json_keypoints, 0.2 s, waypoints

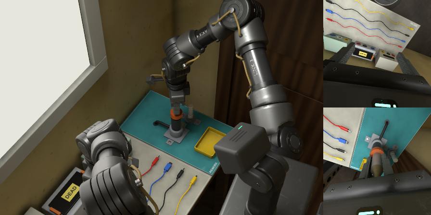R 456 -485 153, 0 0 -100, 50 -87 0, 24. L 458 -12 355, 0 0 -100, 0 100 0, 110. Camera -5 590 1591, 27 -57 -78, -91 -41 -2
{"right": {"points": [455.8, -485.4, 273.0, 444.6, -466.1, 153.1, 466.8, -504.5, 153.0]}, "left": {"points": [458.0, -11.9, 475.3, 457.9, 53.2, 355.3, 457.9, -76.8, 355.2]}}

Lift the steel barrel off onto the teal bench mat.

{"right": {"points": [454.6, -486.4, 276.4, 445.7, -481.3, 156.4, 463.2, -491.4, 156.4]}, "left": {"points": [457.5, -11.4, 475.4, 457.3, 53.7, 355.5, 457.6, -76.3, 355.4]}}
